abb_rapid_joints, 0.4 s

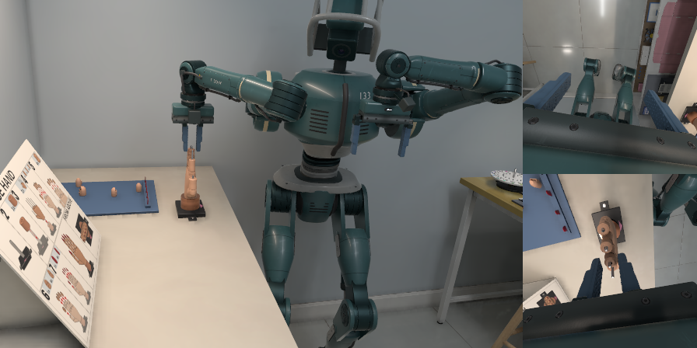R joints 101 -10 73 142 69 93 34, 158 -424 204, 0 -1 -100, -20 98 0, 25. L joints 116 25 -88 109 -63 95 -94, 350 45 280, 0 0 -100, 0 -100 0, 110. Torso joints 350. Base. Camera 1390 -327 586, -94 8 -34, 6 100 7
T_ROB_R: MoveAbsJ [100.6,-10.0,72.7,141.6,68.7,93.0,34.3], vmax, fine, tool0;
T_ROB_R: g_MoveTo 24.6;
T_ROB_L: MoveAbsJ [116.5,24.8,-87.7,108.8,-62.9,94.6,-94.3], vmax, fine, tool0;
T_ROB_L: g_MoveTo 110.0;
Set_torso [350.2];
Set_base [0.0,0.0,0.0];

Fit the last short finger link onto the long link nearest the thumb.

T_ROB_R: MoveAbsJ [103.1,-1.9,71.9,130.7,68.2,94.7,38.3], vmax, fine, tool0;
T_ROB_R: g_MoveTo 27.6;
T_ROB_L: MoveAbsJ [116.5,24.7,-87.7,108.8,-62.9,94.6,-94.3], vmax, fine, tool0;
Set_base [0.0,-0.1,0.0];
